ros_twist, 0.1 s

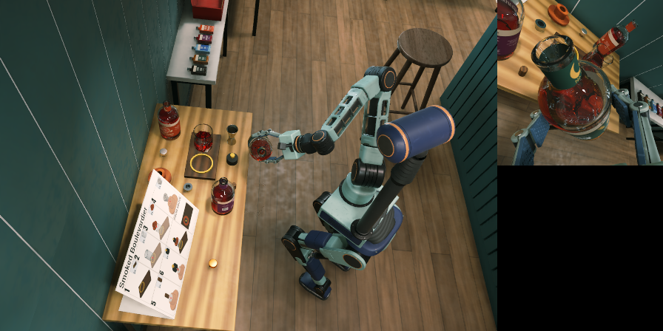R 404 213 1024, 75 21 -63, 66 -28 70, 88. Base. Camera -99 1011 2330, 31 -45 -84, -75 -65 7

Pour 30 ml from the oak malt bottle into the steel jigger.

twist: {linear: {x: -0.192, y: 0.142, z: -0.010}, angular: {x: 0.25, y: 0.27, z: 0.02}}
gripper: {position: 0.078}
cmd_vel: {linear: {x: 0.000, y: 0.000}, angular: {z: 0.00}}
